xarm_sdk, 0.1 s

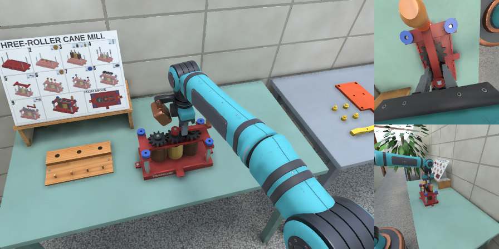R 623 -143 169, 0 0 -100, -91 42 1, 28. Camera 127 289 869, 51 -47 -72, -65 -76 4
arm.set_servo_cartesian([623.1, -143.5, 168.9, 179.7, 0.1, -114.9])
arm.set_gripper_position(218)

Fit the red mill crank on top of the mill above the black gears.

arm.set_servo_cartesian([623.0, -141.3, 208.7, 180.2, 0.2, -114.9])
arm.set_gripper_position(527)
